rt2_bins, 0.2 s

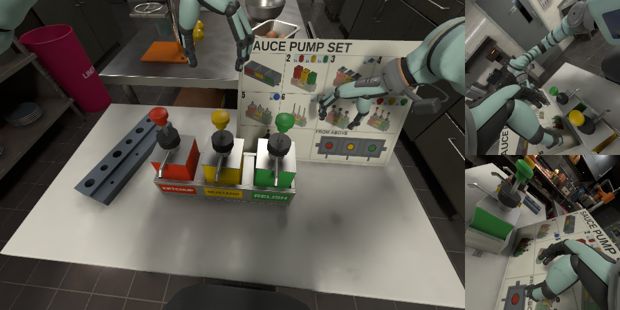R 539 -197 169, 0 1 -100, 49 87 0, 50, tips 12 8 104, 20 70 105, 5 70 105. L 469 63 336, -3 0 -100, 0 100 0, 58, tips 12 -3 105, 20 -74 105, 6 -74 105. Base. Head 6 41. Camera 189 8 480, 59 8 -80, 10 -100 -2

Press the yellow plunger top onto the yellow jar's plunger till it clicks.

0 128 128 128 128 128 128 97 128 128 128 128 128 128 128 128 128 131 128 137 129 125 128 69 128 128 128 128 128 128 128 128 128 128 128 128 128 128
